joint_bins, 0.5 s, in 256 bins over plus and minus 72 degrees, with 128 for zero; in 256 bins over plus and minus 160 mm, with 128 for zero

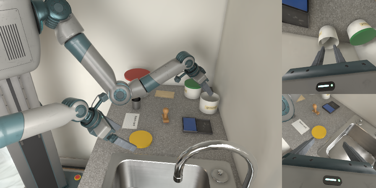R joints 73 2 -103 96 -124 41 24, 494 270 138, 9 64 -76, 99 -14 0, 126. L joints 32 16 60 89 -23 -78 2, 474 824 126, 19 59 -79, -95 31 0, 38. Torso joints 934. Camera 1052 -80 748, -67 52 -53, 62 78 -1

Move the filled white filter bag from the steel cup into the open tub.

128 128 128 128 128 128 128 250 130 122 123 153 123 107 122 143 128
